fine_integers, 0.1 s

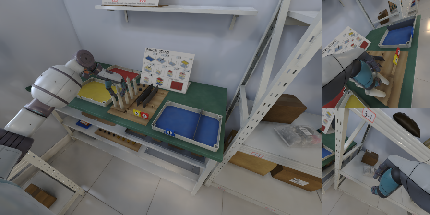R 589 -512 368, 1 1 -100, 100 0 1, 28, tips 21 34 153, 30 82 155, 6 82 155. L 689 521 138, 1 0 -100, -71 71 -1, 20, tips 22 -36 153, 34 -77 154, 9 -77 154. Base. Head 23 42. Camera 208 32 594, 69 29 -67, 39 -92 0
58915,-51235,36760,22203,22133,224,2763,2110,3405,15306,2972,8231,15477,588,8186,15451,68862,52114,13781,-12040,28959,-58,2014,2156,-3640,15295,3392,-7696,15444,902,-7691,15416,0,0,0,3961,7338

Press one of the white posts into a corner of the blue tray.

58934,-51234,36742,22204,22134,221,2819,2108,3369,15313,2969,8255,15482,590,8128,15383,68869,52106,13762,-12041,28963,-46,1282,2156,-4040,15295,3392,-7196,15444,902,-7291,15416,2,18,1,3984,7338
